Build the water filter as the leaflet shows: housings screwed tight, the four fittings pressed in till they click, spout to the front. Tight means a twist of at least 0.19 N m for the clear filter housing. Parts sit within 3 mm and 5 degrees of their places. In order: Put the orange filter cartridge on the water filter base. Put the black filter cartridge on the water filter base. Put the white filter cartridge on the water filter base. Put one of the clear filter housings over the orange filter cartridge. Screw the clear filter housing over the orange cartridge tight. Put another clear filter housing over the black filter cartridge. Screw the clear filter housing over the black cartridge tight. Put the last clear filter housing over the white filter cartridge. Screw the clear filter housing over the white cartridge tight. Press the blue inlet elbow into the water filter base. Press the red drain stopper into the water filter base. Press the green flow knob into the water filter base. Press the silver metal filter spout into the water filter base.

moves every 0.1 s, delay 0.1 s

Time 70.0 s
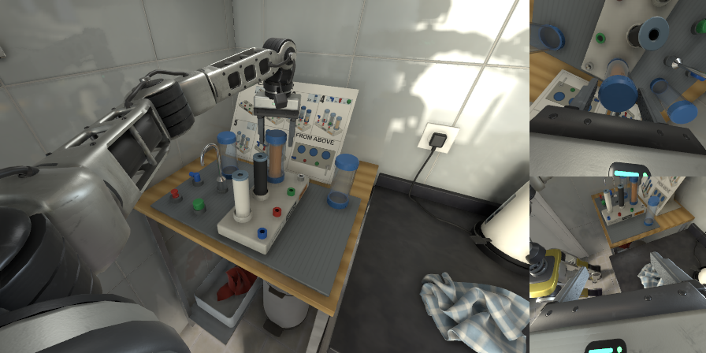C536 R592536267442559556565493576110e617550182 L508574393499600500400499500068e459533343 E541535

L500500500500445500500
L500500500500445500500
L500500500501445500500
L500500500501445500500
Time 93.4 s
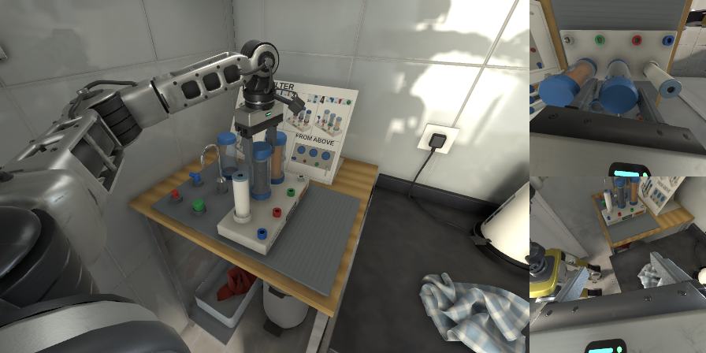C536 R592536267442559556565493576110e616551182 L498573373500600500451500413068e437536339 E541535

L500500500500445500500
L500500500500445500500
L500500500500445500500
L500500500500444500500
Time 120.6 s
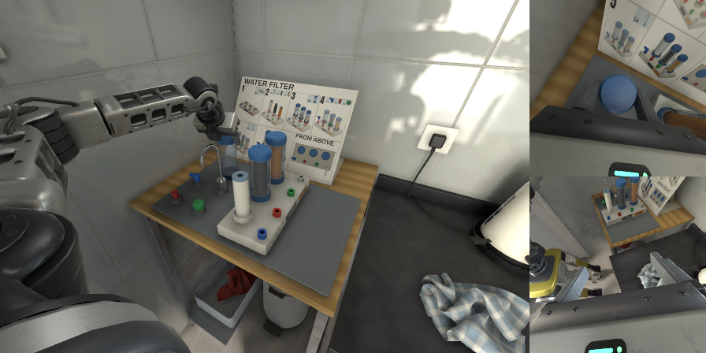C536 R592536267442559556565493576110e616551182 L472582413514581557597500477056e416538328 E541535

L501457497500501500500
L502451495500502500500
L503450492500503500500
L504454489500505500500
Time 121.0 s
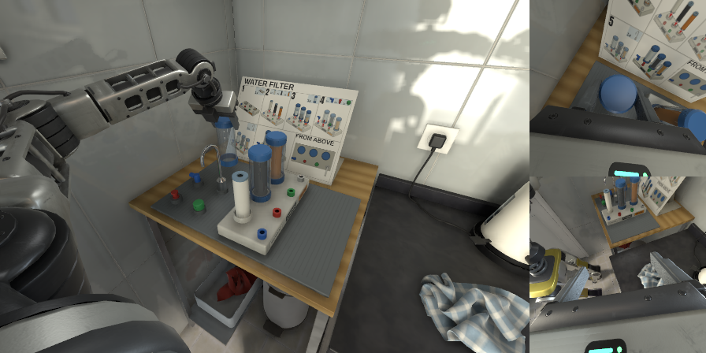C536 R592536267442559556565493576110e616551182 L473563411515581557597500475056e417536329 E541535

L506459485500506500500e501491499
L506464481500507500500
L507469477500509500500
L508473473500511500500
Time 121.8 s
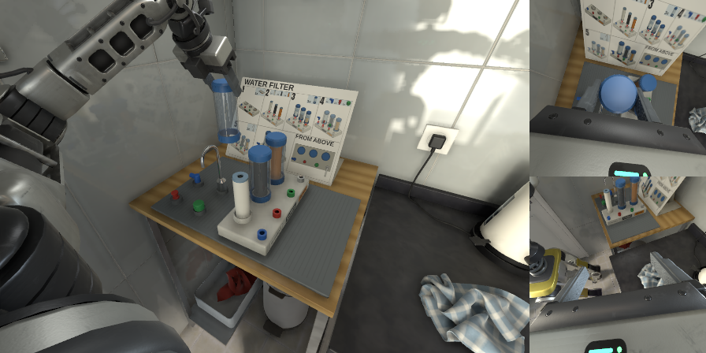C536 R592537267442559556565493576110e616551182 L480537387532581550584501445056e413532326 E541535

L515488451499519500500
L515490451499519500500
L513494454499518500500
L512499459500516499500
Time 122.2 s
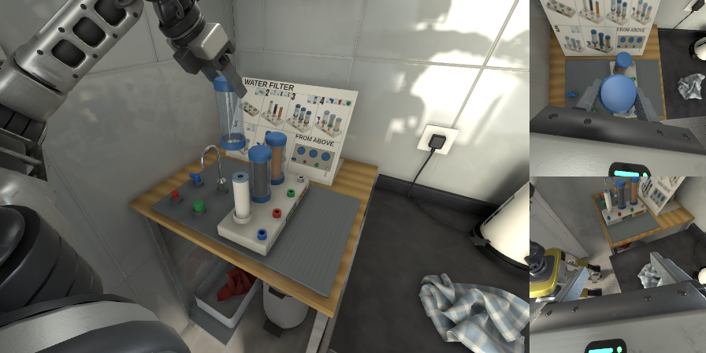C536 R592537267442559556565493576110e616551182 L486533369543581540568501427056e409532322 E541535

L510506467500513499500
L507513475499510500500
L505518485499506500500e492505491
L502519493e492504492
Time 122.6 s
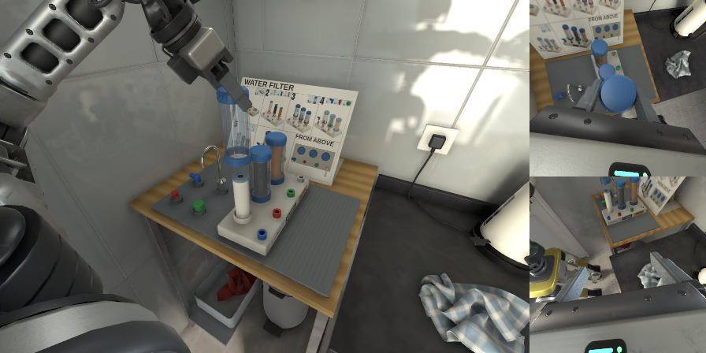C536 R592537267442559556565492576110e616551182 L489537355550581532554500416056e405532318 E541535

L500512498e494502495
Le498500498
hold
hold
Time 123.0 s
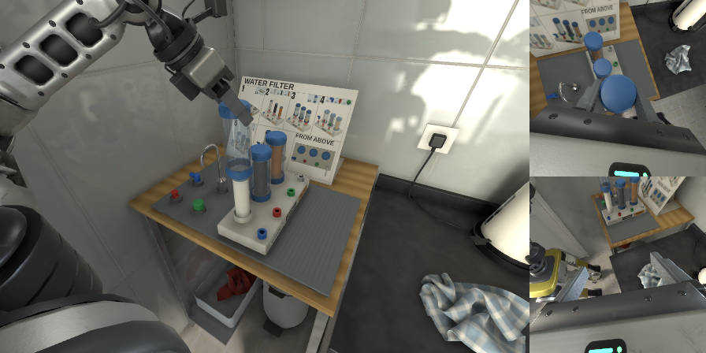C536 R592536267442559556565493576110e616551182 L489540355550581531553500415056e404533317 E541535

hold
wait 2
L500510500
L500522500500501500500
L500534500
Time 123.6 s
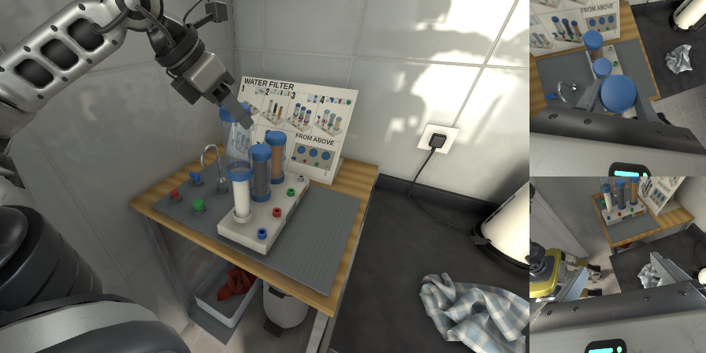C536 R592536267442559556565493576110e616551182 L490544355550581531553500415056e402533315 E541535

L500541500e489503487
L500543499e490504487
L500540499
L499532499
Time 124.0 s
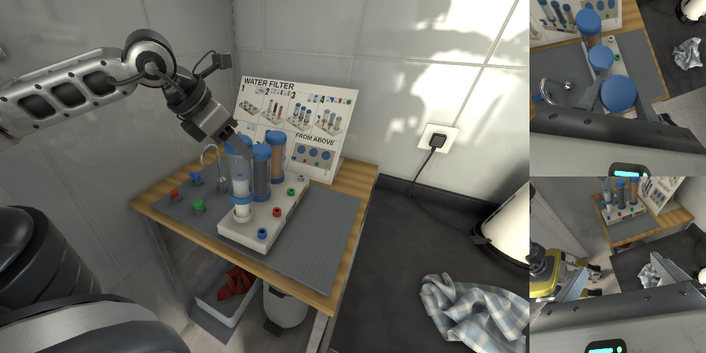C536 R592536267442559556565493576110e616551182 L490562355550581531553500415056e398534309 E541535

L499521500
L500513500
L500510500
L500508500
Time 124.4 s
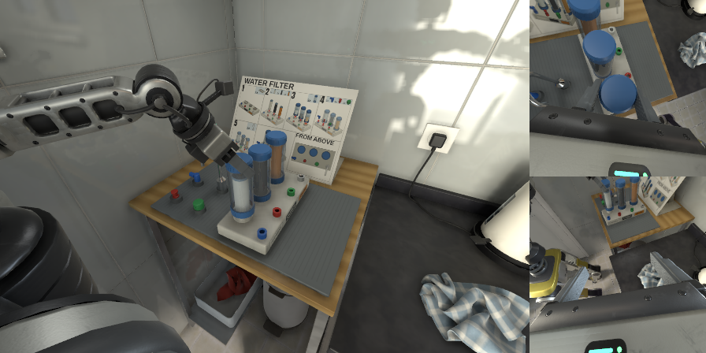C536 R592536267442559556565493576110e616551182 L490569355550581531553500415056e397533308 E541535

L499507500
hold
L500502500
hold
hold
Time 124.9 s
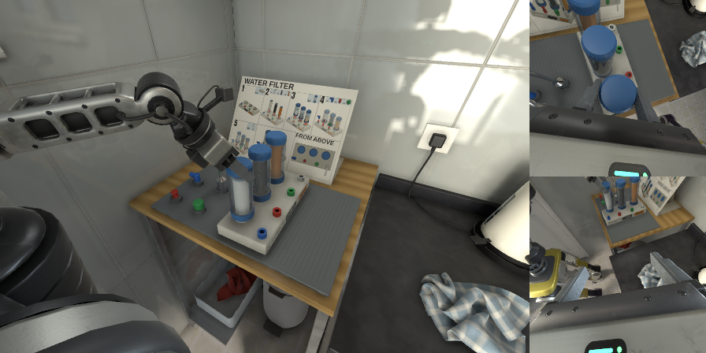C536 R592536267442559556565493576110e616551182 L489571355550581531553500415056e397533307 E541535

L500500500
hold
hold
hold
L500500500500500500512
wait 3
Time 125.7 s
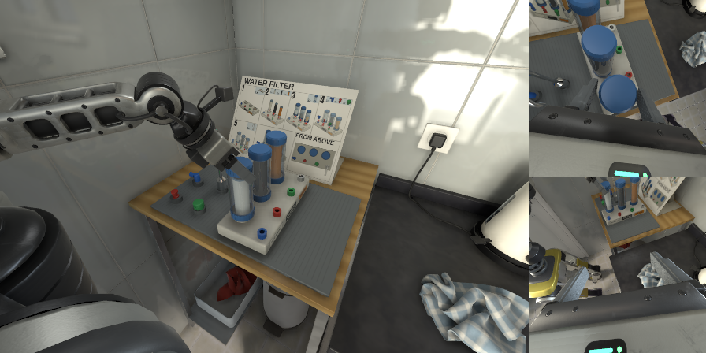C536 R592536267442559556565493576110e616551182 L489571355550581531553500415068e397533307 E541535

L500501500499500501500
L500502500497500505500
L499503500495500509500
L499503499493500511500
L498502499491500513500
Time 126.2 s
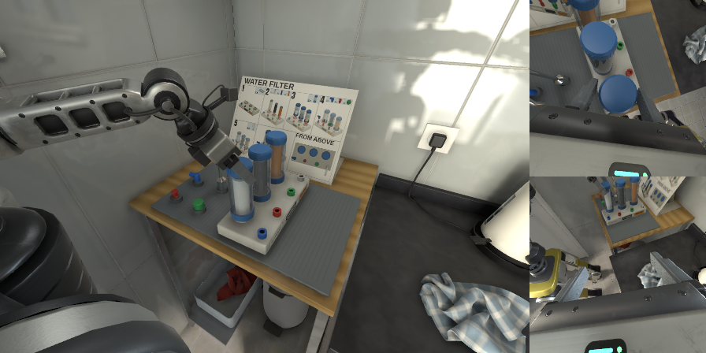C536 R592536267442559556565493576110e616551182 L489572355542587527553500415068e401534313 E541535

L498501499491500514500
L498501499491500515500
L498501499491500515500
L498501499492500514500
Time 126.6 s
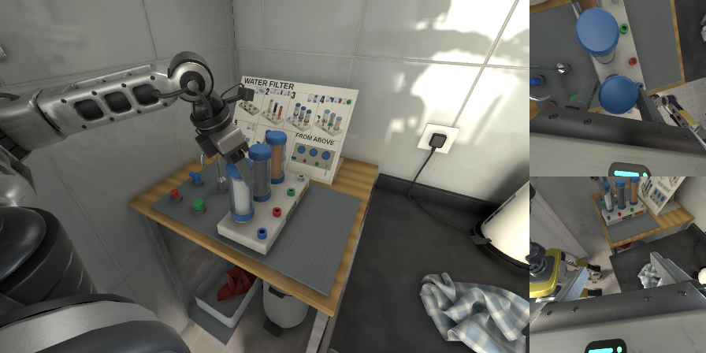C536 R592536267442559556565492576110e616551182 L488572354523596514553500415068e411535324 E541535

L498501498492500514500
L498500498492500513500
L499500499494500510500
L499500500497500506500
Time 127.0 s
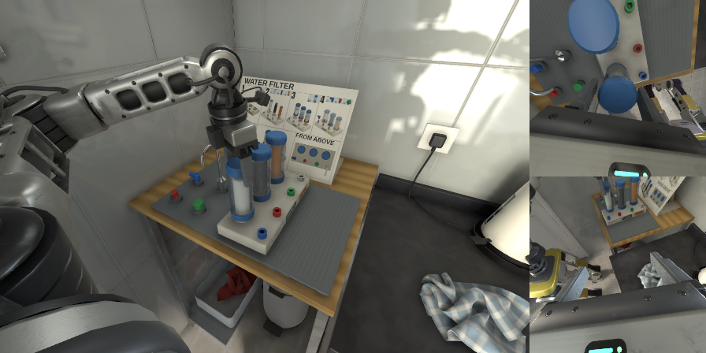C536 R592536267442559556565493576110e616551182 L487572353504600502553500415068e420535331 E541535

L499500500499500503500
L500500500
hold
hold
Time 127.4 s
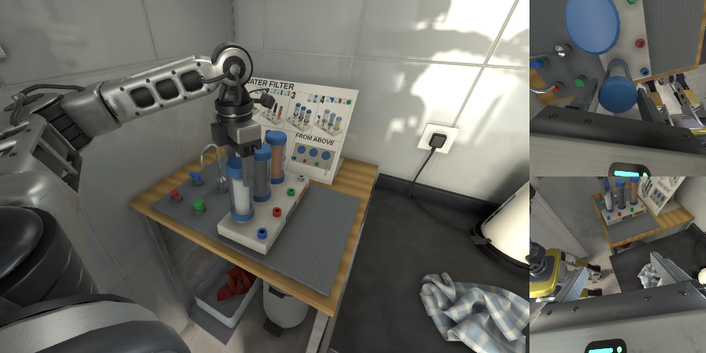C536 R592536267442559556565493576110e616551182 L487572353500600500553500415068e421535331 E541535

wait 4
L500500500500500500483
hold
hold
hold
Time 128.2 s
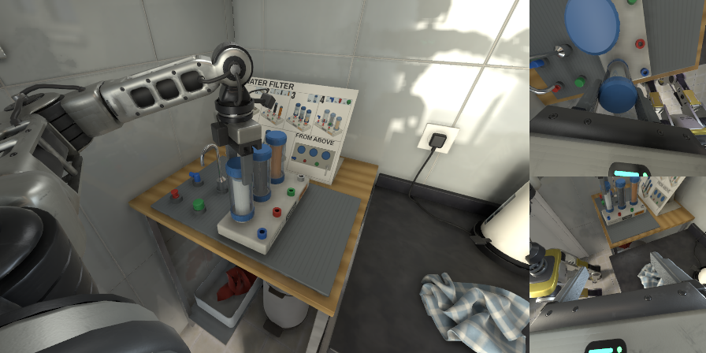C536 R592536267442559556565493576110e616551182 L487572353500600500553500415056e421535331 E541535

L500500500500504500500
L500500500500522500500
L500500500500542500500
L500500500500551500500
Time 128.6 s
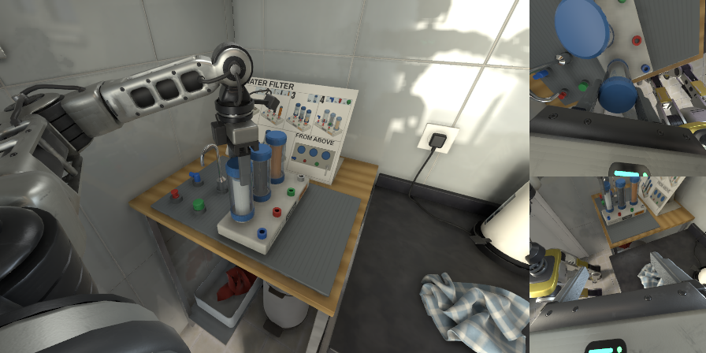C536 R592536267442559556565493576110e616551182 L487572353500600500523500403056e421536331 E541535

L500500500500553500500
L500500500500554500500e500498501
L500500500500554500500
L500500501500553500500
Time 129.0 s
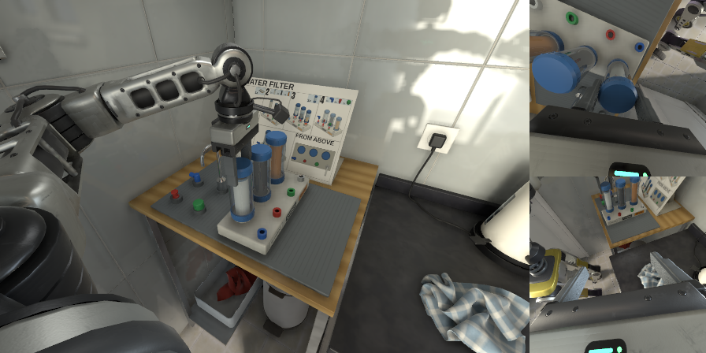C536 R592536267442559556565492576110e616551182 L487573353500600500446500416056e421536331 E541535

L500500501500553500500
L500500501500554500500
L500500501500554500500
L500500501500553500500
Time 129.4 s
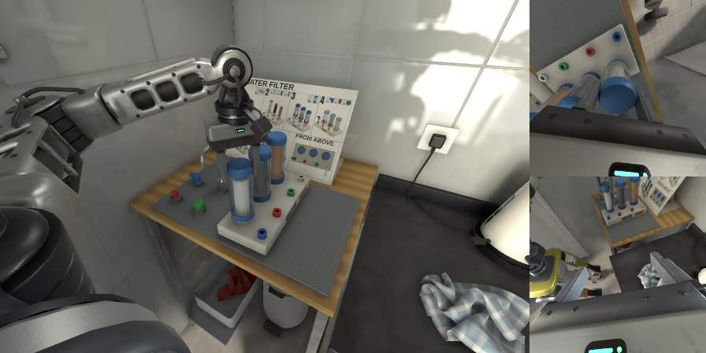C536 R592536267442559556565492576110e616551182 L487573353500600500402500480056e421536331 E541535

L501500501500553500500e500498501
L501500501500554500500
L501500501500554500500
L501500501500553500500
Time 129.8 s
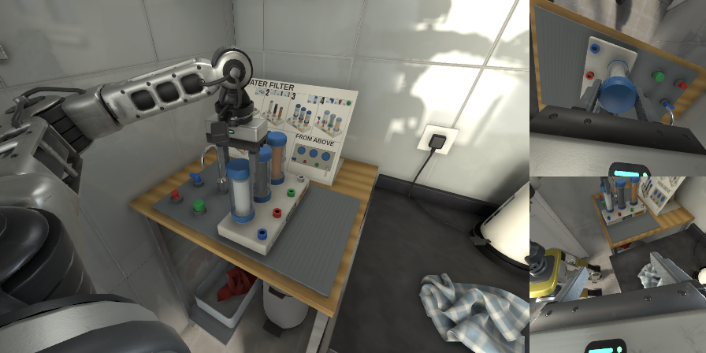C536 R592537267442559556565492576110e616551182 L487573353500600500423500564056e421536331 E541535

L501500501500550500500
L501500501500532500500
hold
hold
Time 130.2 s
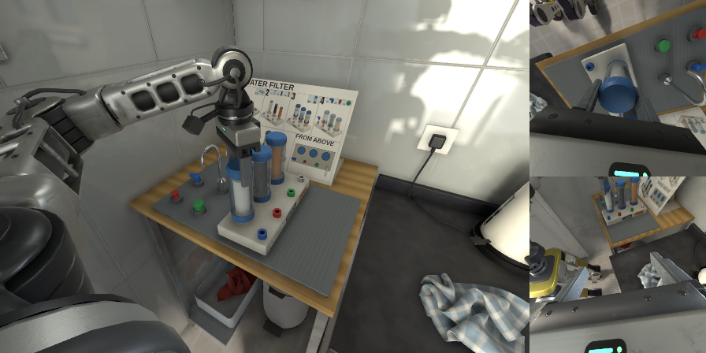C536 R592537267442559556565492576110e616551182 L487574353500600500453500588056e421537331 E541535

hold
L500500500500500500500
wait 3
L500500500500500500512
hold
hold
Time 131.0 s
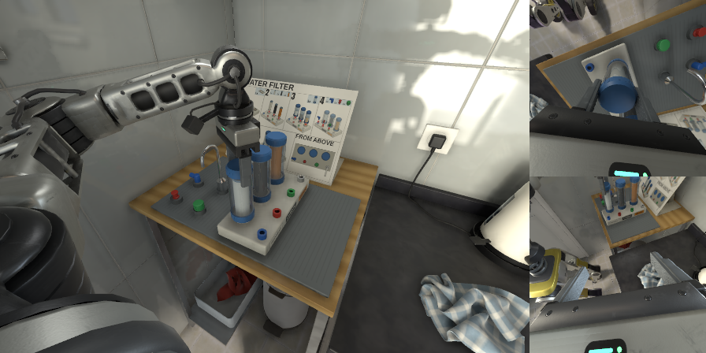C536 R592537267442559556565493576110e616551182 L487574353500600500453500588068e421537331 E541535

hold
L500500500500491500500
L501500501500470500500
L501500501500452500500
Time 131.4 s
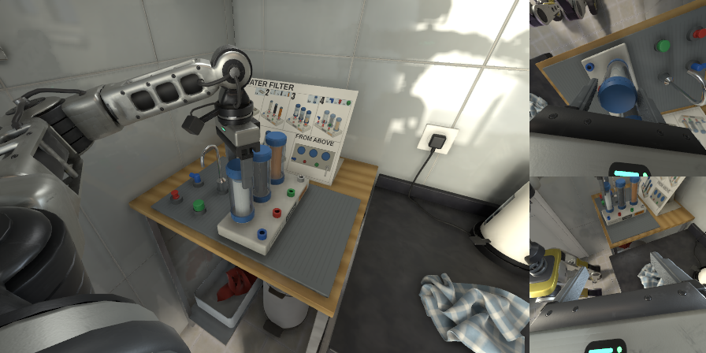C536 R592537267442559556565493576110e616551182 L487573353500600500444500583068e421537331 E541535

L501500500500446500500
L500500500500445500500
L500500500500445500500
L500500500500444500500
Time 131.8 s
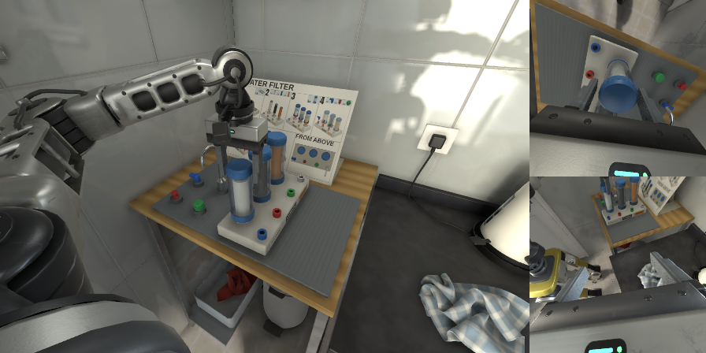C536 R592537267442559556565493576110e616551182 L487573353500600500401500517068e421537331 E541535

L500500500500444500500
L500500500500445500500
L500500500500445500500e498497500
L500500500500445500500
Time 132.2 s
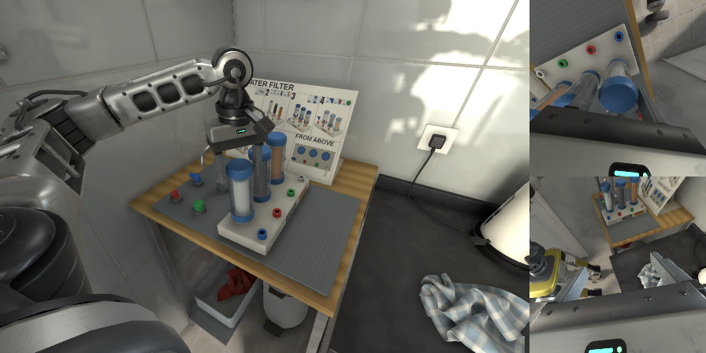C536 R592537267442559556565493576110e616551182 L487574353500600500421500439068e421537332 E541535

L500500500500445500500
L500500500500445500500
L500500500500444500500
L500500500500444500500
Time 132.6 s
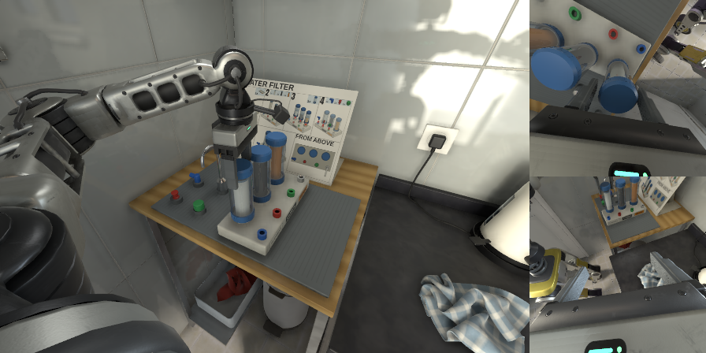C536 R592537267442559556565493576110e616551182 L487574353500600500492500400068e421537331 E541535

L500500500500445500500
L500500500500445500500
L500500500500445500500
L500500500500445500500e498497500
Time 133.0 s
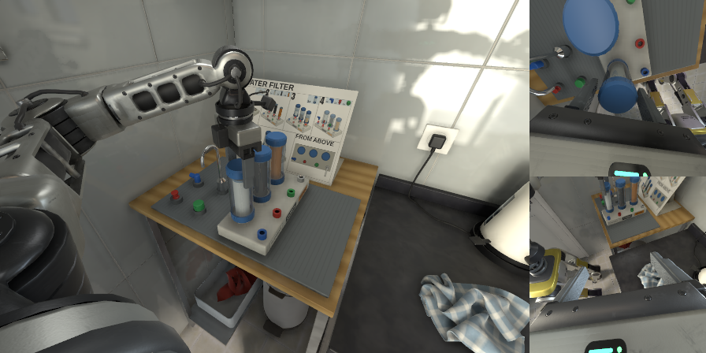C536 R592537267442559556565493576110e616551182 L487574353500600500568500427068e421537332 E541535

L500500500500445500500
L500500500500445500500
L500500500500445500500
L500500500500444500500
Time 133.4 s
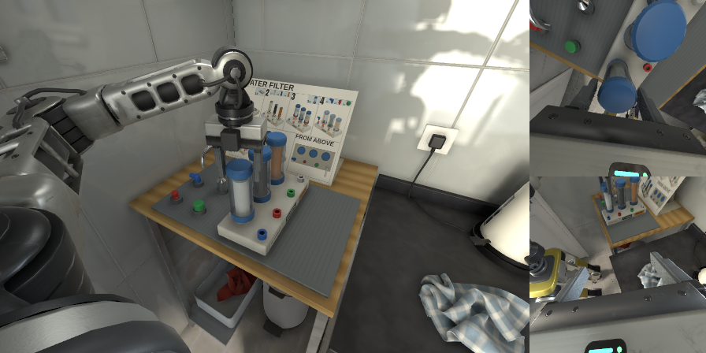C536 R592537267442559556565493576110e616551182 L487574353500600500600500500068e421537331 E541535

L500500500500444500500
L500500500500445500500
L500500500500445500500
L500500500500445500500
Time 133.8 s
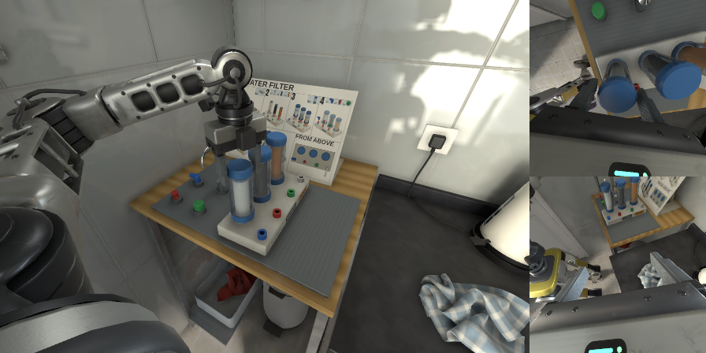C536 R592537267442559556565493576110e616551182 L487574353500600500567500574068e421537331 E541535

L500500500499445500500e500497501
L500500500499453500500
L500500500500474500500
hold
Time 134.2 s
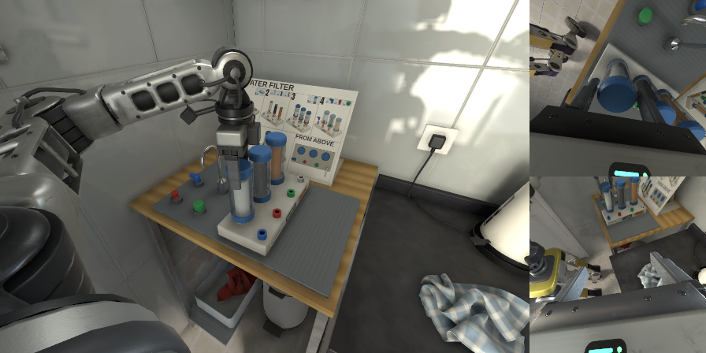C536 R592537267442559556565493576110e616551182 L487574353500600500501500600068e421536331 E541535

hold
L500500500500500500483
hold
hold
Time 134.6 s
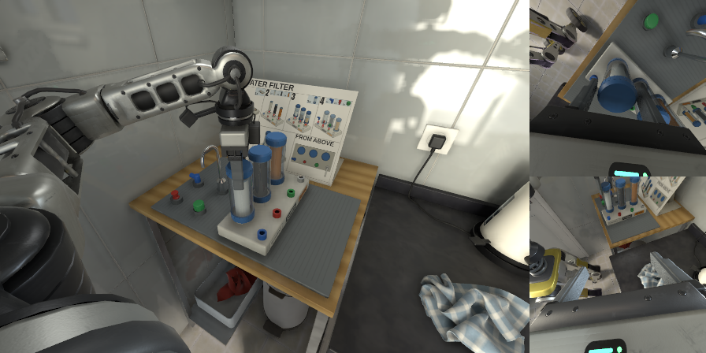C536 R592537267442559556565493576110e616551182 L487574353500600500499500600057e421536331 E541535

hold
L500500500500509500500
L500500500500530500500
L500500500500548500500
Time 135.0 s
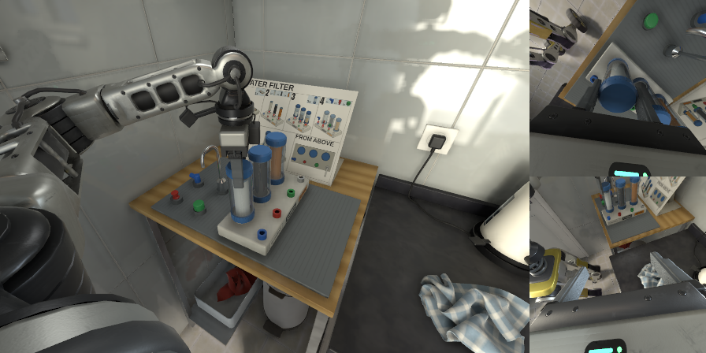C536 R592537267442559556565493576110e616551182 L487574353500600500510500600056e421537331 E541535

L500500500500554500500
L500500501500555500500
L500500501500555500500
L500500501500555500500
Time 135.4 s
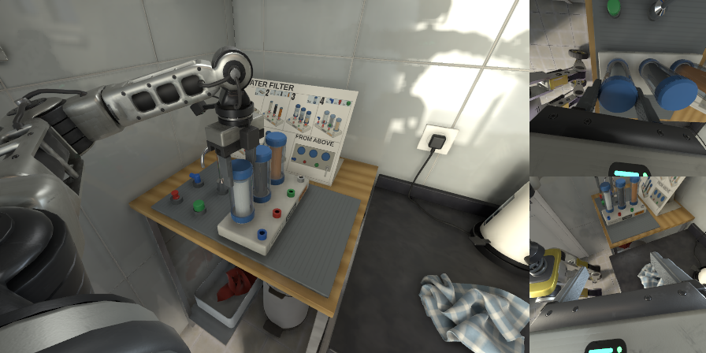C536 R592537267442559556565492576110e616551182 L487574353500600500579500562056e421537331 E541535

L500500501500556500500e499498500
L500500501500556500500
L501500501500555500500
L501500501500555500500
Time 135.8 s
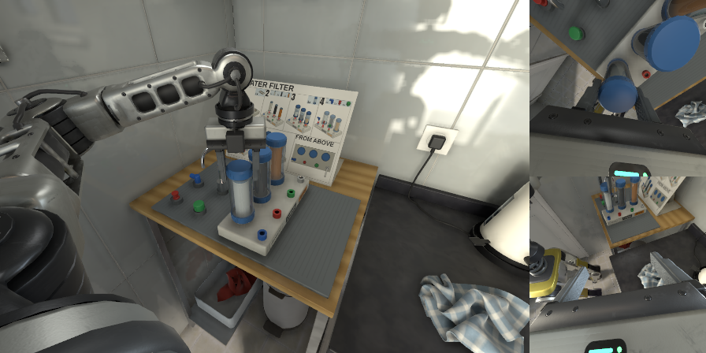C536 R592537267442559556565492576110e616551182 L487574353500600500597500474056e421537331 E541535

L501500501500555500500
L501500501500555500500
L501500501500556500500
L501500501500556499500
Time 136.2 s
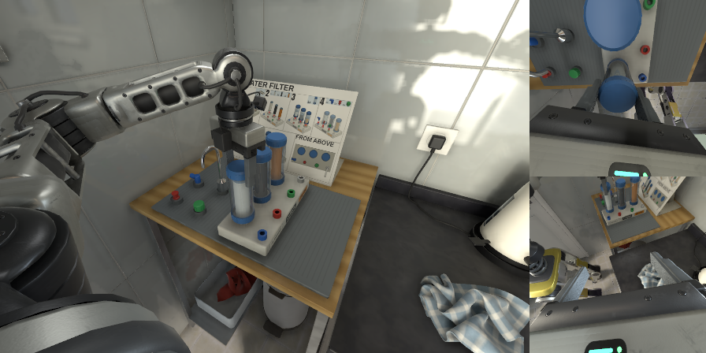C536 R592537267442559556565492576110e616551181 L487574353500600500555500417056e421538331 E541535

L501500501500555499500
Re500501500 L501500500500555500500e500497500
L501500500500555500500
L501500500500556500500
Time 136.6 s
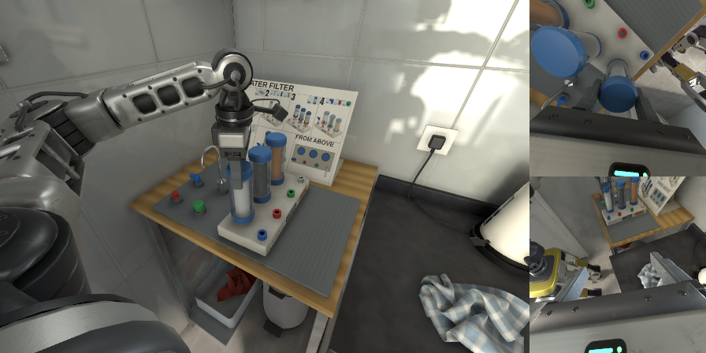C536 R592537267442559556565492576110e616551181 L487574353500600500466500406056e421537331 E541535

L501500500500556500500
L501500500500555500500
L501500500500555500500
L501500500500556500500
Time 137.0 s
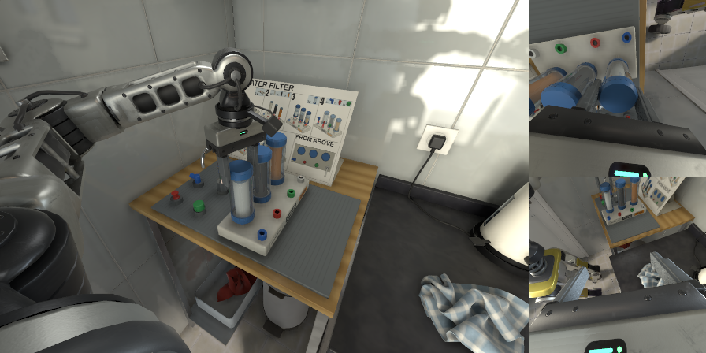C536 R592537267442559556565493576110e616551181 L487575353500600500412500452056e421538331 E541535

L501500500500556500500
L501500500500555500500
L501500500500555500500
L501500500500555500500e499498500
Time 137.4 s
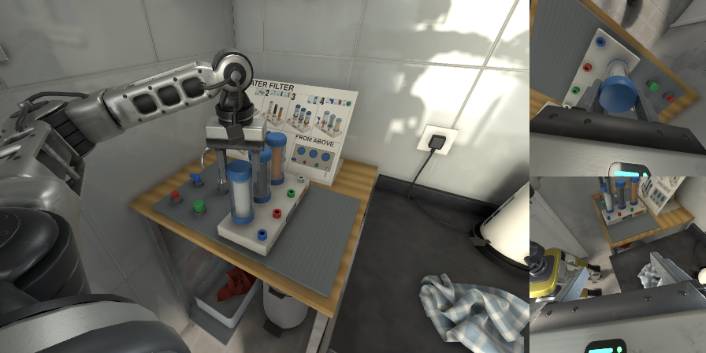C536 R592537267442559556565492576110e616551182 L487575353500600500409500542056e421538331 E541535

L500500500500555500500
L500500500500547500500
L500500500500526500500
hold
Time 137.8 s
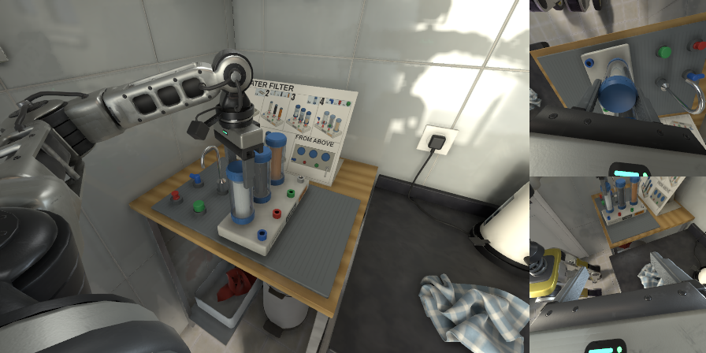C536 R592537267442559556565493576110e616551181 L487575353500600500450500587056e421538331 E541535

hold
L500500500500500500512
hold
hold
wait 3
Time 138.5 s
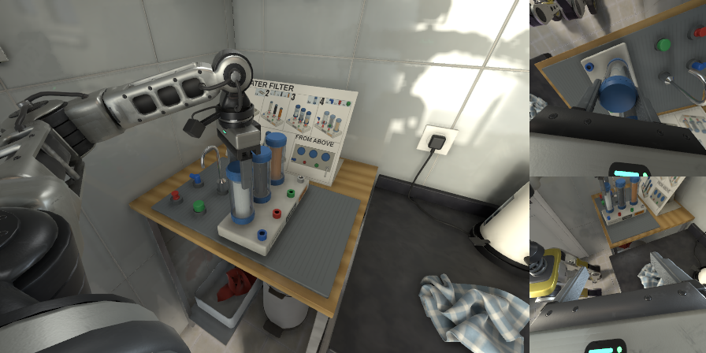C536 R592537267442559556565493576110e616551181 L487575353500600500453500588061e421538331 E541535

L500500500500498500500
L500500500500481500500
L500500500500460500500
L500500500500448500500
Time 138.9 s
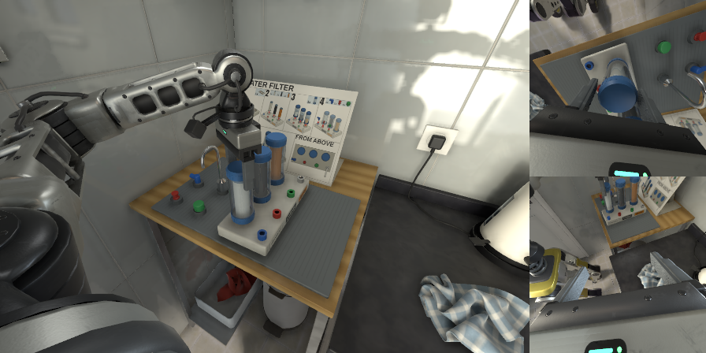C536 R592537267442559556565493576110e616551181 L487575353500600500436500577068e421538331 E541535

L500500500500445500500
L500500500500445500500
L500500500500445500500e499497500
L500500500500445500500
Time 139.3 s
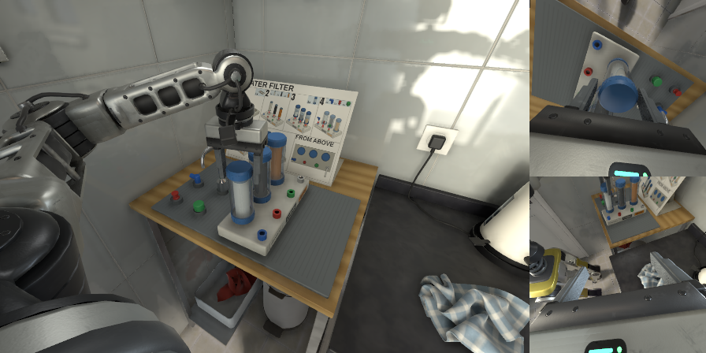C536 R592537267442559556565493576110e616551181 L487575353500600500400500506068e421538331 E541535

L500500500500445499500
L500500500500445499500
L500500500500445500500
L500500500500445500500
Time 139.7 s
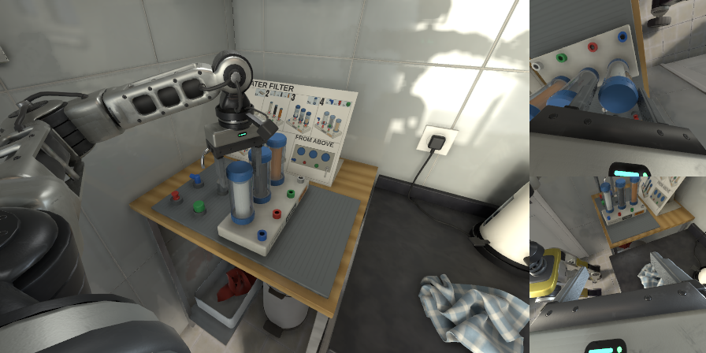C536 R592538267442559556565493576110e616551181 L487575353500600500435500424068e421538331 E541535

L500500500500444500500
L500500500500444500500
L500500500500445500500
L500500500500445500500e498497500
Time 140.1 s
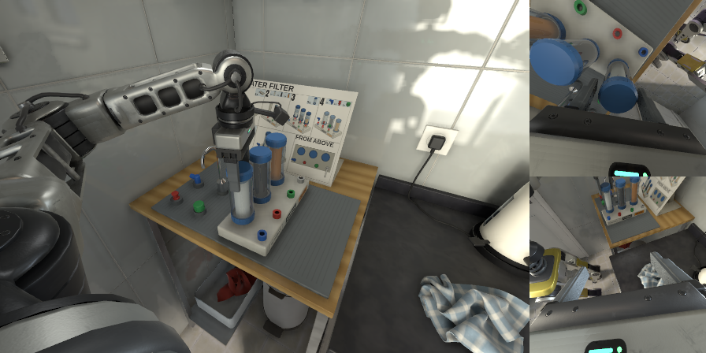C536 R592538267442559556565493576110e616551181 L487575353500600500503500400068e421538331 E541535

L500500500500445500500
L500499500500445500500
L500500500500445500500
L500500500500445500500
